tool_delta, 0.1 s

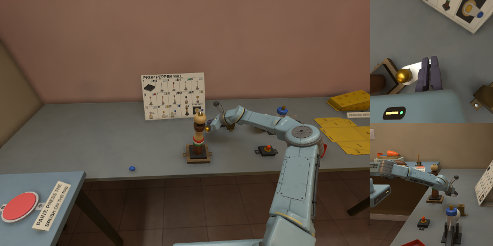R 145 643 749, -68 58 44, 53 -1 85, 4. Camera 738, 0 66 75, 100 0 0

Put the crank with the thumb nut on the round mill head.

R508491470490500507496
